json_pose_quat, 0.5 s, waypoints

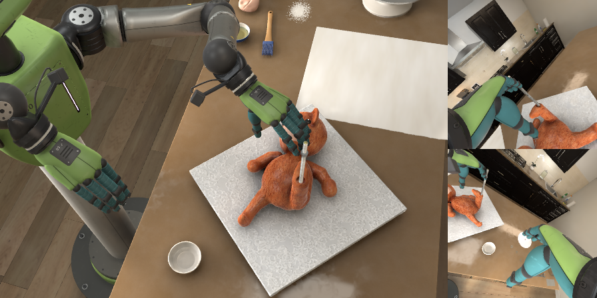R 443 -126 422, 0 0 -100, 100 8 0, 96, tips 15 -12 123, 21 106 124, 4 106 125, -13 107 122, -28 104 102. L 648 185 307, 34 -5 -94, -93 14 -34, 96, tips 15 12 123, 20 -103 125, 2 -104 125, -12 -107 122, -28 -104 102. Camera 916 -315 1183, -35 41 -84, 83 54 -8
{"right": {"position": [0.443, -0.126, 0.422], "rotation": [0.000, 0.677, 0.736, 0.000], "gripper": 0.096, "thumb": [0.015, -0.012, 0.123], "index": [0.021, 0.106, 0.124], "middle": [0.004, 0.106, 0.125], "ring": [-0.013, 0.107, 0.122], "little": [-0.028, 0.104, 0.102]}, "left": {"position": [0.648, 0.185, 0.307], "rotation": [0.114, -0.641, 0.747, -0.131], "gripper": 0.096, "thumb": [0.015, 0.012, 0.123], "index": [0.020, -0.103, 0.125], "middle": [0.002, -0.104, 0.125], "ring": [-0.012, -0.107, 0.122], "little": [-0.028, -0.104, 0.102]}}

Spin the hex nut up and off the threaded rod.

{"right": {"position": [0.444, -0.128, 0.422], "rotation": [0.000, 0.678, 0.735, 0.000]}, "left": {"position": [0.647, 0.204, 0.307], "rotation": [0.115, -0.637, 0.751, -0.130], "index": [0.021, -0.106, 0.124], "middle": [0.004, -0.107, 0.125], "ring": [-0.013, -0.107, 0.122]}}
